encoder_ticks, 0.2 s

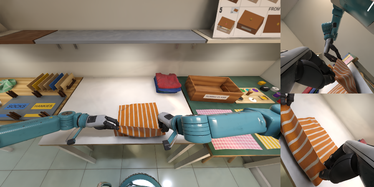R joints 74 45 -92 143 31 -85 78, 358 -110 882, -5 -2 -100, 94 34 -5, 0, tips 15 40 125, 21 49 125, 5 48 126. L joints 60 65 -90 107 -7 41 57, 365 120 883, 3 -71 -70, -3 70 -71, 0, tips 16 -43 124, 22 -51 126, 5 -47 125. Torso joints 282. Base. Head 0 46. Camera 158 0 1338, 70 0 -72, 0 -100 0
2892,2565,1004,3673,2405,1084,2937,0,15,40,125,21,49,125,5,48,126,2732,2783,1026,3270,1967,2512,2696,0,16,-43,124,22,-51,126,5,-47,125,282,0,0,2048,2048,2569

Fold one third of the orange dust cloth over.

2889,2565,992,3678,2391,1083,2945,0,19,72,108,19,28,115,5,37,120,2724,2785,1026,3274,1967,2509,2688,0,19,-72,108,18,-28,115,5,-37,119,282,0,0,2048,2048,2567
